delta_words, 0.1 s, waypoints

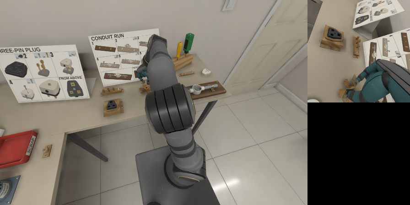R -44 437 472, 22 97 -6, -86 22 46, 11, tips 13 22 104, 13 54 105, 5 37 53. Base. Head -16 53. Camera 577, 0 80 60, 100 0 0

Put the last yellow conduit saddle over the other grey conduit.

R right 58 away 10 tipaway 5 cw 18 tipright 1 close 11t501511497i502490497m500500500 B500499500 E499500
